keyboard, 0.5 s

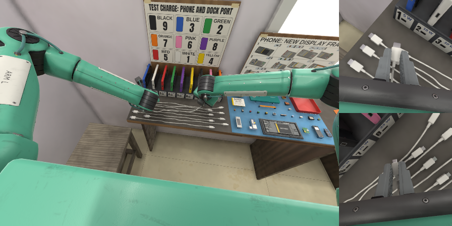R 191 568 485, 19 91 36, 76 10 -65, 11. L -129 554 501, -21 71 67, 95 0 31, 15. Base. Camera 631, 0 81 59, 100 0 0

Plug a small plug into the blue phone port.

R> a34 r16 s18 q22 j31 x11 L> d74 f18 w32 e24 x15
